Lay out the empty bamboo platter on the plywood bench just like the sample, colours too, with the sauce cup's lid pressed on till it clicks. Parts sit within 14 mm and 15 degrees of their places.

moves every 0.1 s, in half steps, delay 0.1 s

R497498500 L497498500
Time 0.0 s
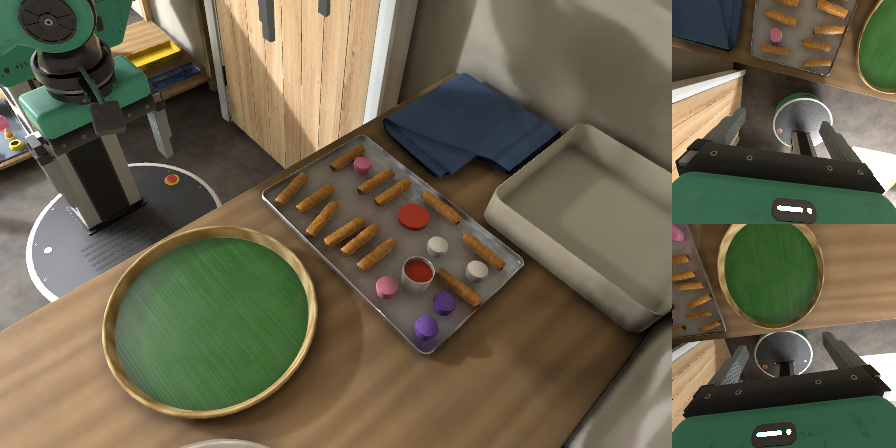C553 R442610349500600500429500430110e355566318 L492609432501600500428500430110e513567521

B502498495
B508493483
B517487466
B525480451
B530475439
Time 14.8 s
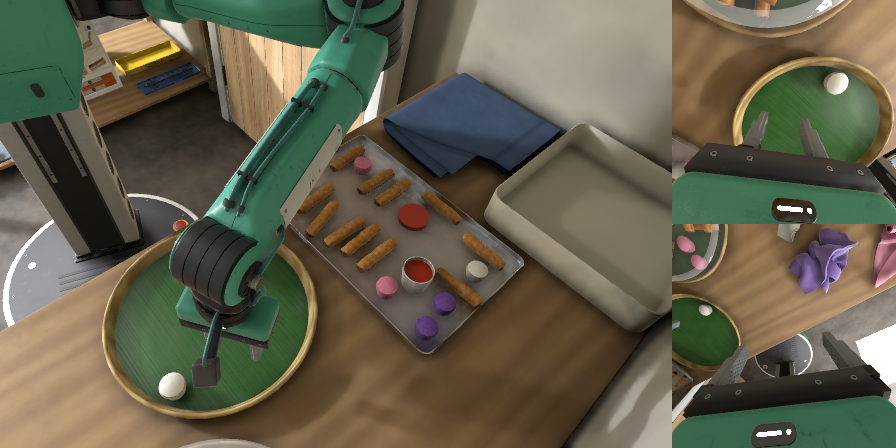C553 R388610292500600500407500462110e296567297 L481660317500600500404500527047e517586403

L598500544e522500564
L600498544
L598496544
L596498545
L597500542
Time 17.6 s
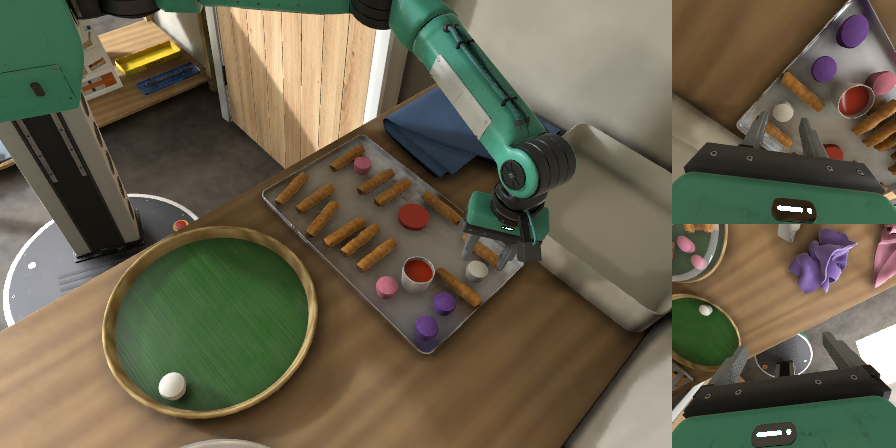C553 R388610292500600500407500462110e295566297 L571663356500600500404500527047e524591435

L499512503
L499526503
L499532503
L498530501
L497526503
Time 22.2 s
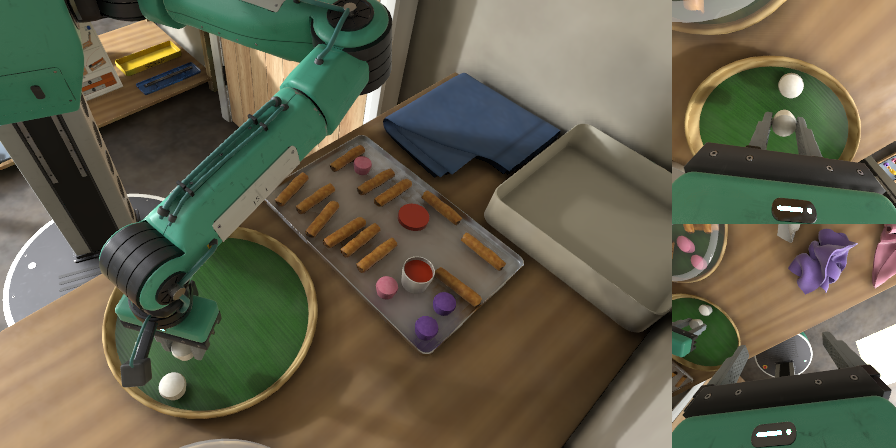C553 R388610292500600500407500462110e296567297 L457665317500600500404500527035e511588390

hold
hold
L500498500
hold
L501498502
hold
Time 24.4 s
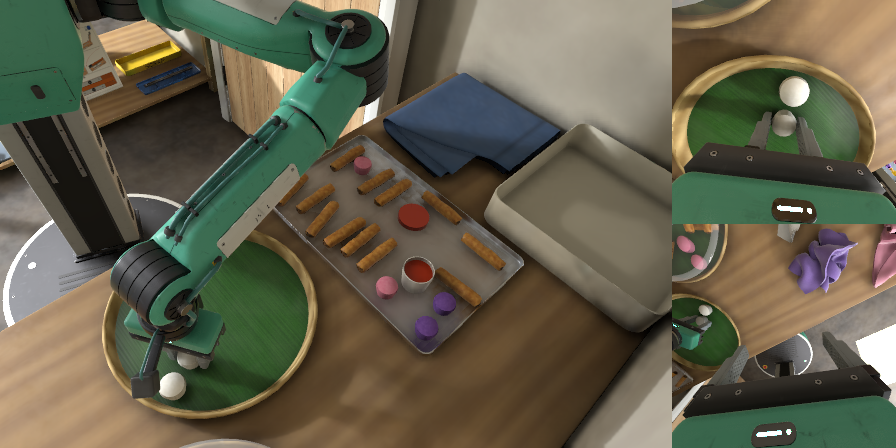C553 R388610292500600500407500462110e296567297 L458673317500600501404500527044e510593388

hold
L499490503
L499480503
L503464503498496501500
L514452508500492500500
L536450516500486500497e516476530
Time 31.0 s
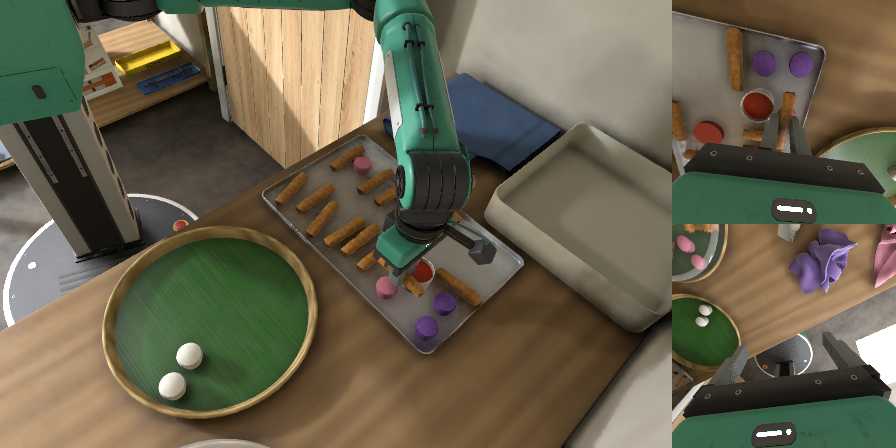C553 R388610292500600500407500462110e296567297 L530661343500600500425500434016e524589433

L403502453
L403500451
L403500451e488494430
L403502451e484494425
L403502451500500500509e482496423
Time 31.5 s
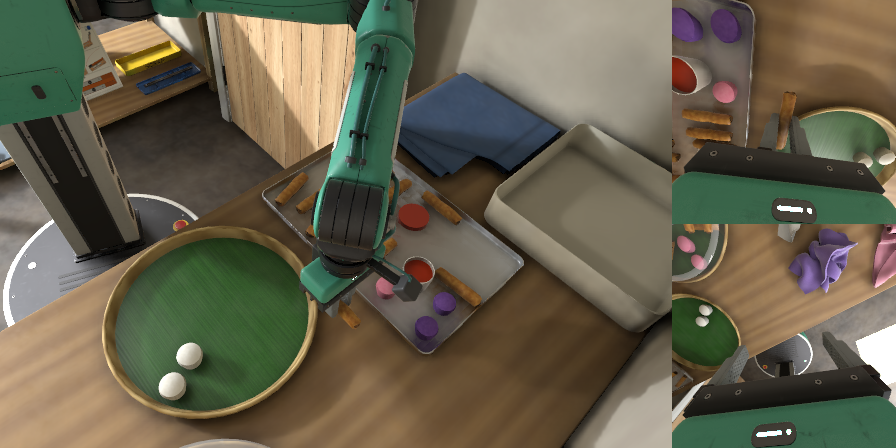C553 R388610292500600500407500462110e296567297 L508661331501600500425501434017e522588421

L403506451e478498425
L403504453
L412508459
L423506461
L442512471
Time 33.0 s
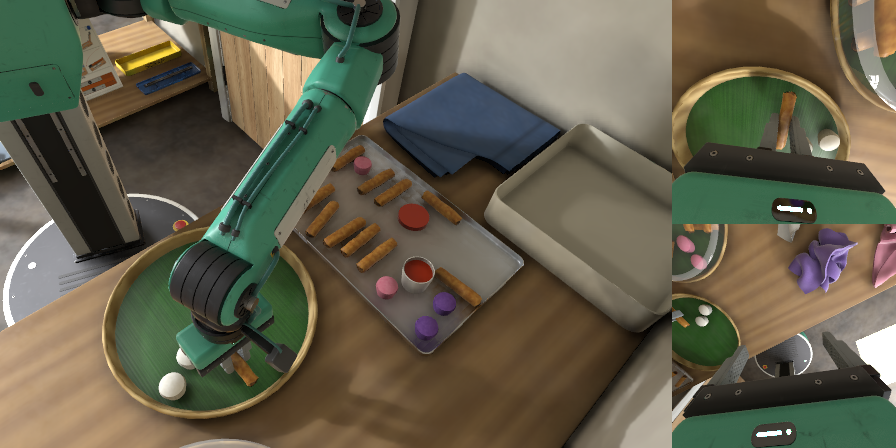C553 R388610292500600500407500462110e296566297 L475669314500600500425500434017e513590395

L500518500
L499516503
L499510503
hold
L498500501500500500509
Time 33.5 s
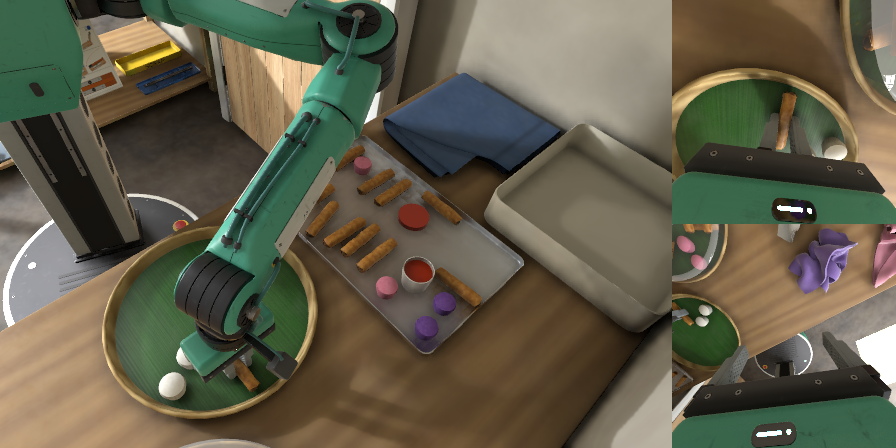C553 R388610292500600500407500462110e296566297 L475674314500600500425500434017e513592394

hold
hold
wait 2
L498498501500500500510
L498496501
L498484501
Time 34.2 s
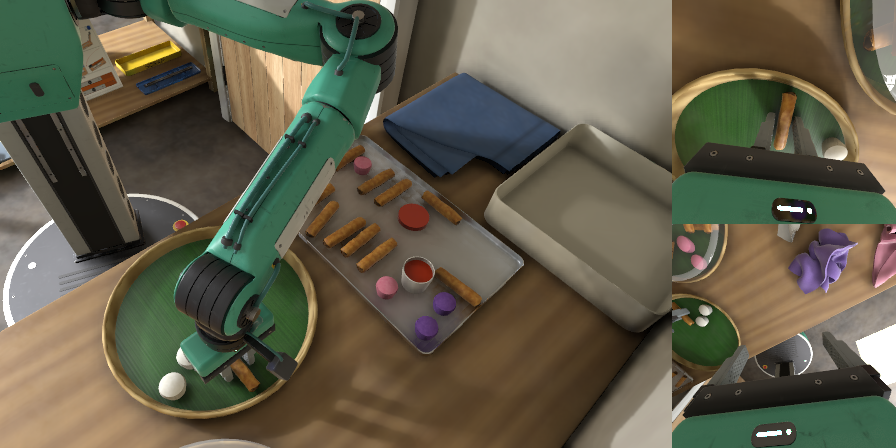C553 R388610292500600500407500462110e296566297 L475674314500600500425500434027e513592394

L501472502
L507456506
L519446512500500500497e510478520
L548448520e516474537
L576460531500498500497e522484552
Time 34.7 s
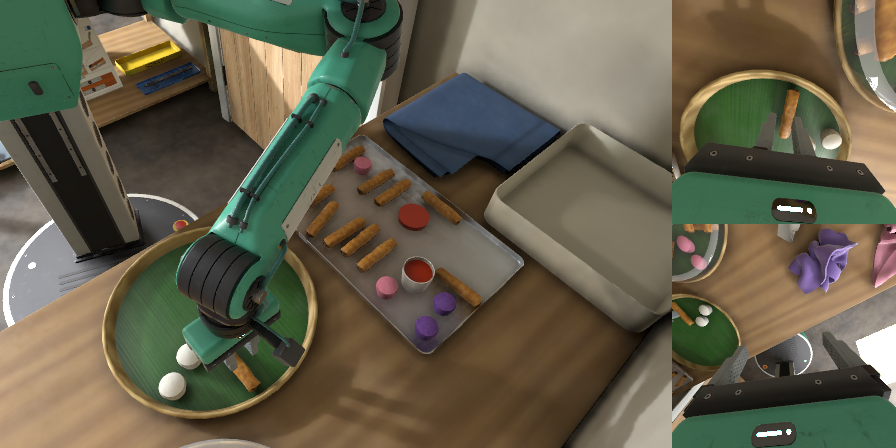C553 R388610292500600500407500462110e296566297 L478664315500600500425500434024e514589397

L592478540e524496564
L599486542e522498564
L600494544500498500500e519506557
L599496542e517506556
L597500542e513504551
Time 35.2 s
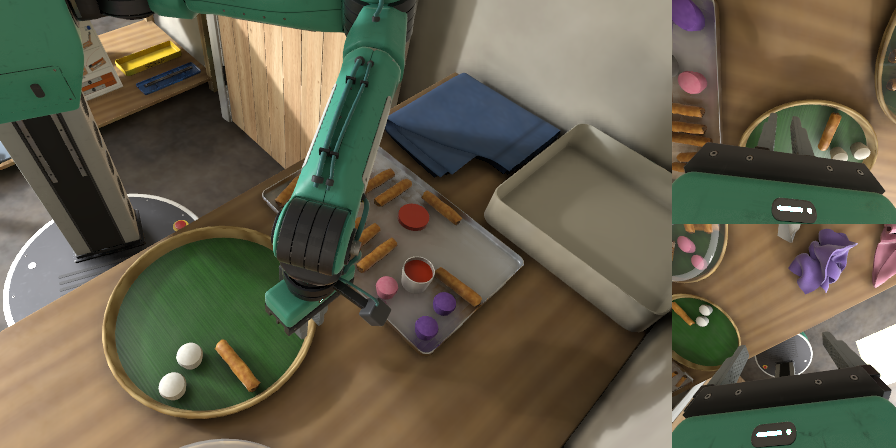C553 R388609292500600500407500462110e296566297 L503660325500600500426500432021e520587413

L599502542e510508543
L599496542500498500500e508504544
L600498544e506502538
L597500542
L598500540499498498500
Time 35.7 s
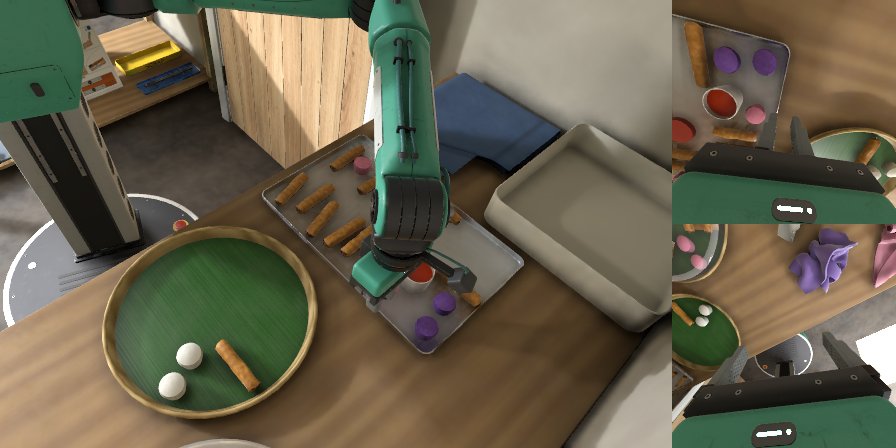C553 R388610292500600500407500462110e296566297 L529661336499600500427500432021e523588426

L597500542
L597502542
L590504539500498500500e500504506
L577504533e500500496
L559504525499498498500
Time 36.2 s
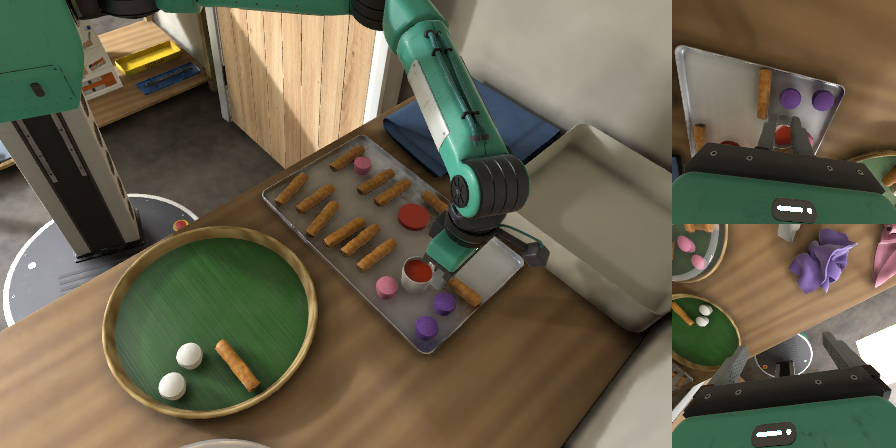C553 R389610292500600500407500462110e296566297 L554662347499600500428499430021e524590433

L541506519
L521504511
hold
hold
hold
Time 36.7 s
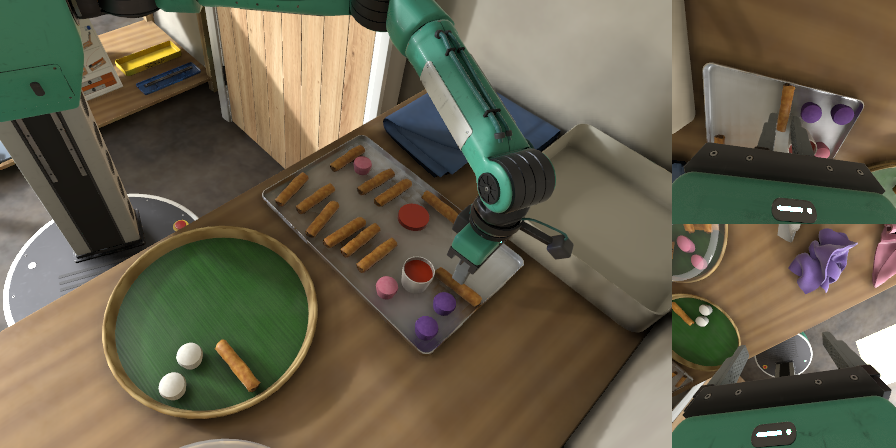C553 R388610292500600500407500462110e295566297 L562664350500600500428500430021e524590433

hold
hold
L496496500
hold
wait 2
L490512508500500500506
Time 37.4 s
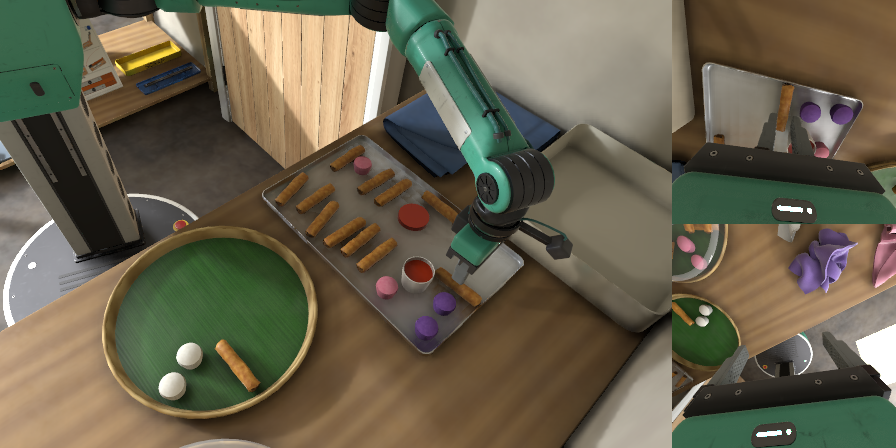C553 R388610292500600500407500462110e295566297 L562664350500600500429500430021e524590433

L482526515
L483534517
L488532513
L492528507
L495524504
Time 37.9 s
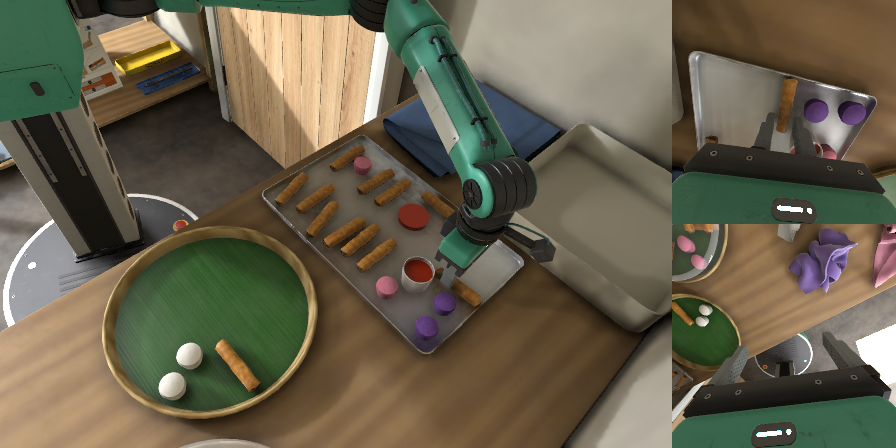C553 R388610292500600500407500462110e295566297 L559670352500600500428500430027e524592436

L496516501
L498508501
L498502501
hold
hold
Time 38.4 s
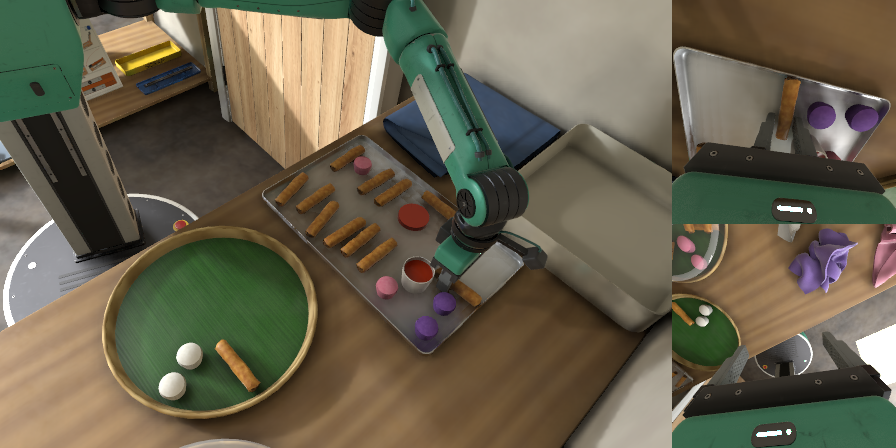C553 R388610292500600500407500462110e295566297 L559675353500600500428500430027e524594435

L498496501500500500497
L498498501500500500496
hold
L497496503499500498497
hold
L498496501500500500497
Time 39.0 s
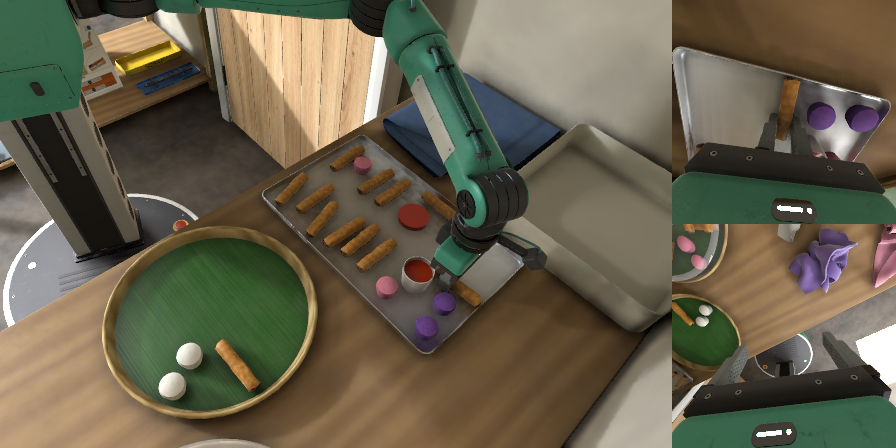C553 R388610292500600500407500462110e295566297 L559675353500600500428500430020e524594436

hold
hold
hold
hold
L497486503
L497470503
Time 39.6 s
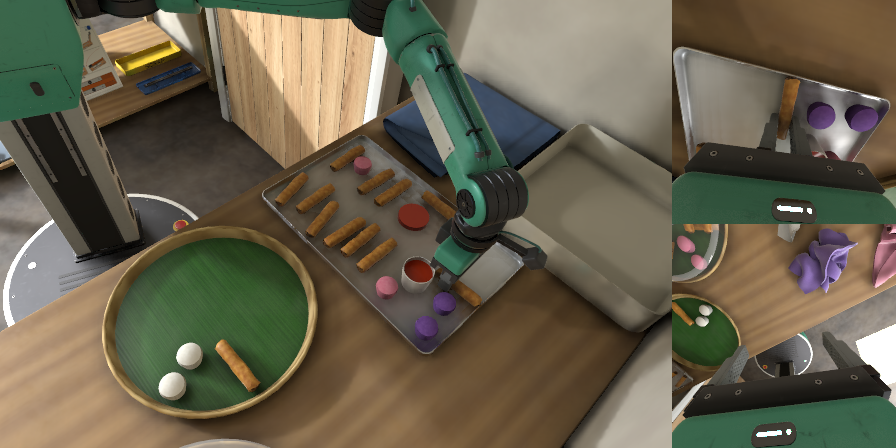C553 R388610292500600500407500462110e295566297 L559674353500600500428500430018e524594435

L498448501
L490436497e498480501
L462436489e500476500
L428448478
L403466468502502499500
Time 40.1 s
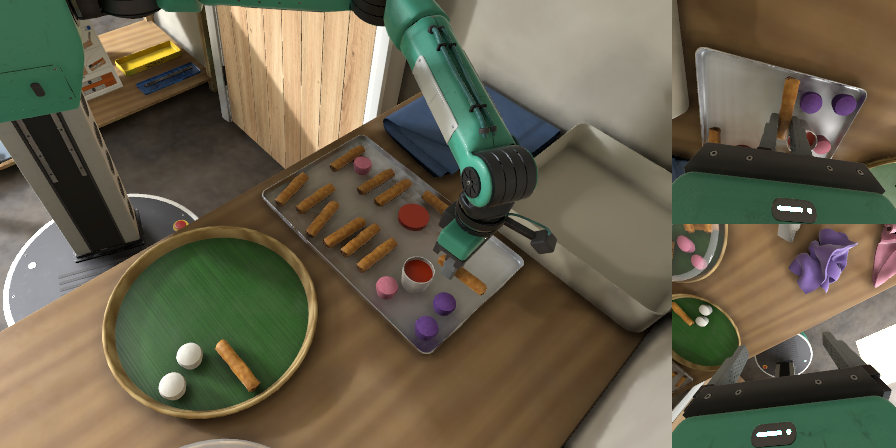C553 R388610292500600500407500462110e295566297 L554662351500600500428500430018e524589438

L393484466
L390494463500502500500
L390498463e498496467
L390498463500502500500e496490456
L388500463e495490453
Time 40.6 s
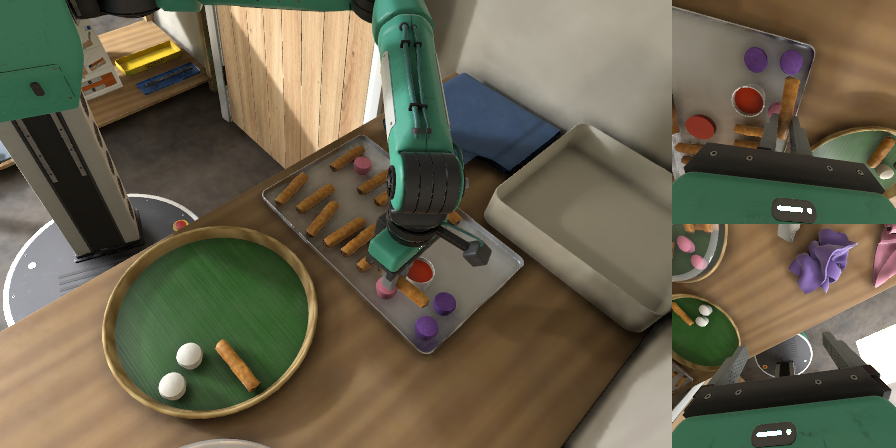C553 R388610292500600500407500462110e296566297 L529659342500600500428500431018e524589434

L388502463501504502500
L390504463
L390506463
L390510464500502500500e485496433
L400514467
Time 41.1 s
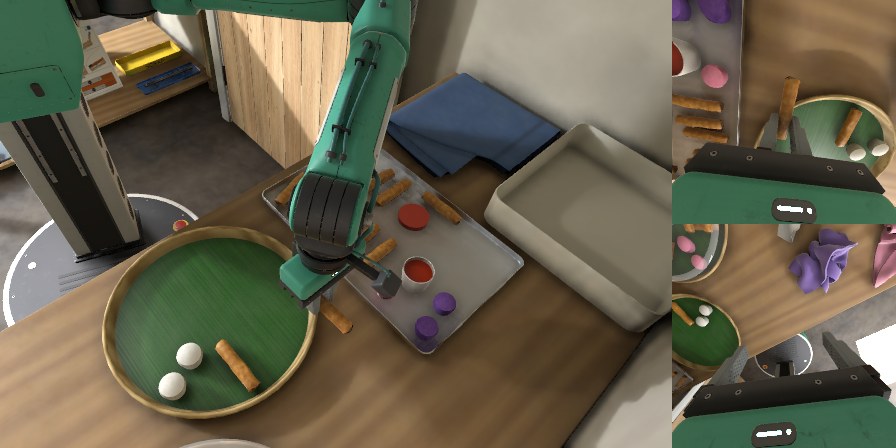C553 R388610292500600500407500462110e296567297 L498661331500600500426500432018e521587417

L412518471500502500500
L435520480
L455520487
L478512493
hold
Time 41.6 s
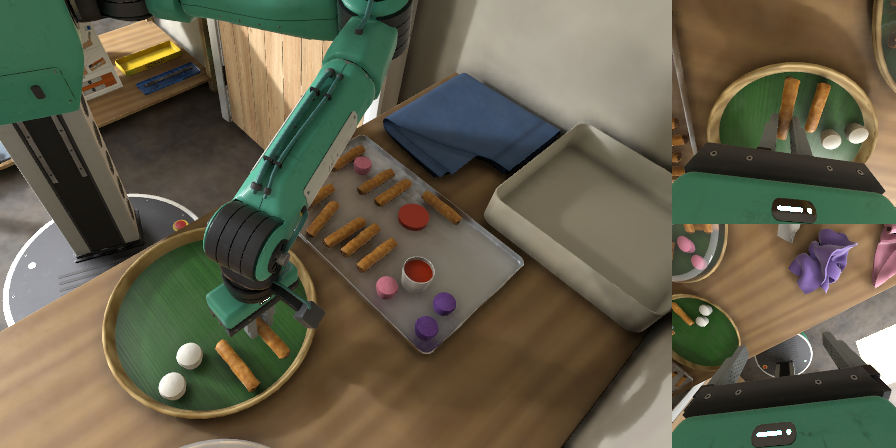C553 R388610292500600500407500462110e296567297 L481665325500600501425501433018e519588407

hold
hold
hold
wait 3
L499508503
L499516503
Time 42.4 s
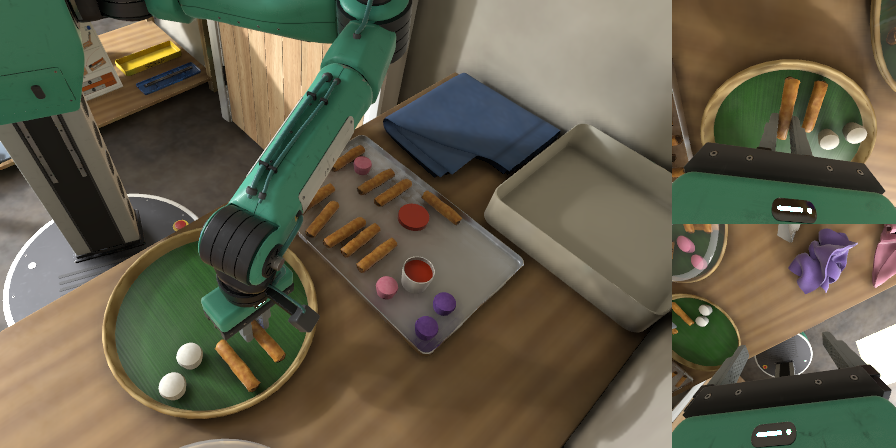C553 R388610292500600500407500462110e296567297 L480666325500600500425500433018e518589406

L499520503
L498520501
L498522501
L498520501
L499514503
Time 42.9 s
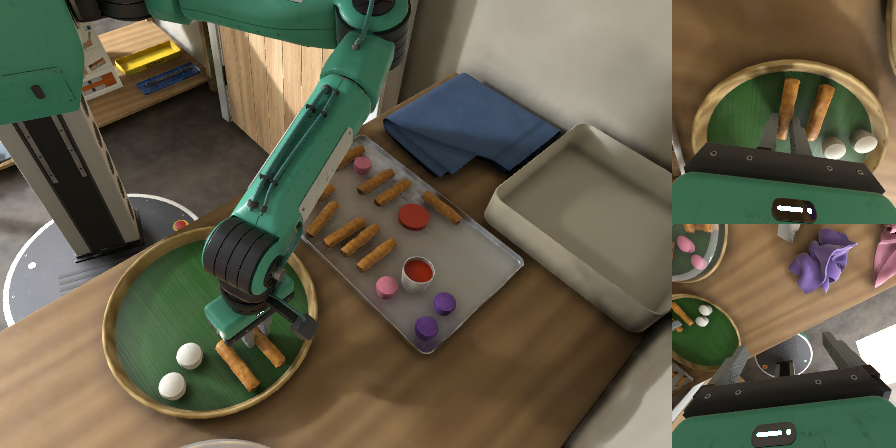C553 R388610292500600500407500462110e296567297 L480673325500600500425500433018e518592406

L499510503
hold
hold
hold
L498498501500502500509
hold
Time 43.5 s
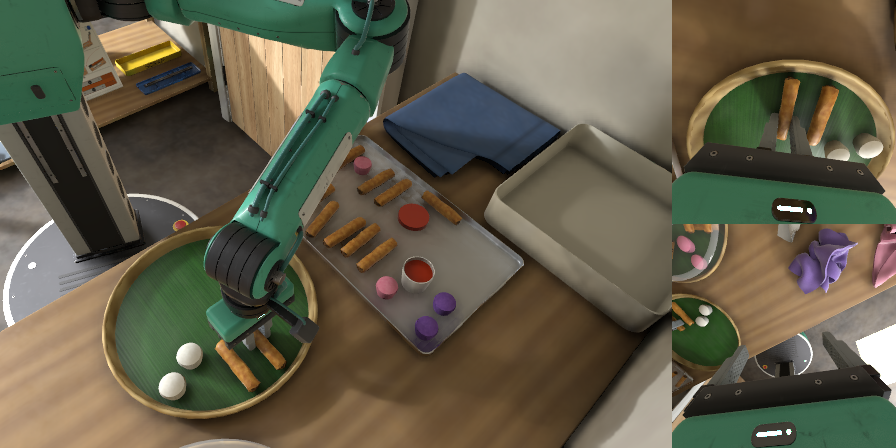C553 R388610292500600500407500462110e296567297 L481674325500600500425500434027e518593406

hold
hold
L498490501
L498478501
L503462503500502500500
L513448506500506500500
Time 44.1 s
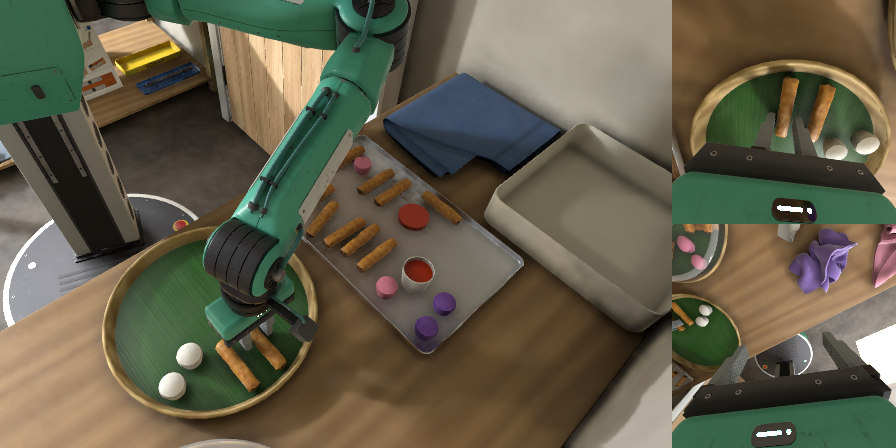C553 R388610292500600500407500462110e296567297 L481672325500600500425500434027e518592406

L538444511500512500521e507474525
L573454517500516500500
L598468521498516501500
L607484524500516500500
L612494524499518498500
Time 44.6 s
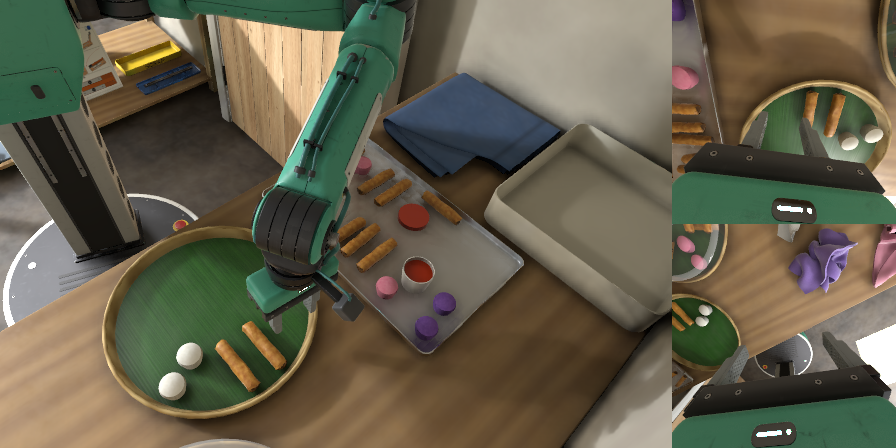C553 R388610292500600500407500462110e296567297 L497661329499600500417499443048e521588415

L611498522499518498500e507500536
L612498524499518498500e506502532
L610498525500518500500e504504522
L610502525500518500500e503506518
L611500522499518498500e501504508
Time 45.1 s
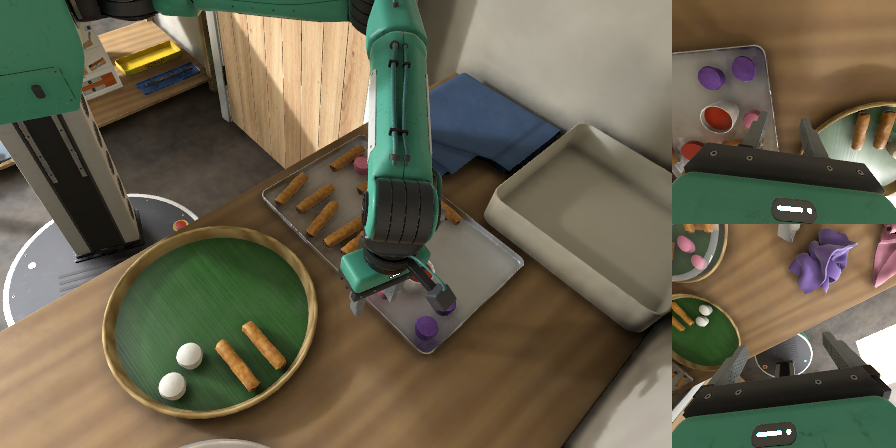C553 R388610292500600500407500462110e296567297 L527661335499600500409499458048e523589425

L605502522499518498500e500504500
L593504520499516498500
L577506516499516498500
L558506512499514498500
L535506508499510498500
